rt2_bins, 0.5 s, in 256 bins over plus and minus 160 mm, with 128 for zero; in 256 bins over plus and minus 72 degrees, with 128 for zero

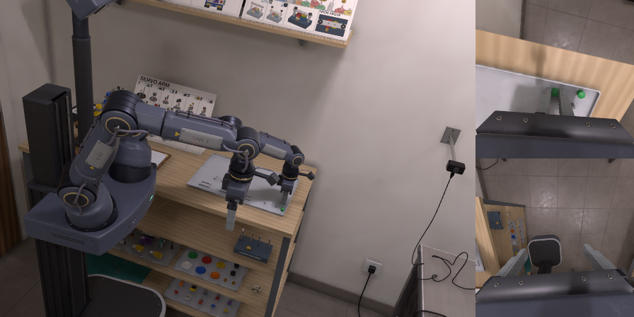R 528 -189 359, 0 0 -100, 0 -100 0, 110. L 646 396 20, 0 0 -100, 2 -100 0, 14. Base. Camera 665 -1159 1136, -13 84 -52, 97 23 13

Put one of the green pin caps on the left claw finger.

0 128 128 128 128 128 128 0 111 136 157 128 128 128 255 128 128 128
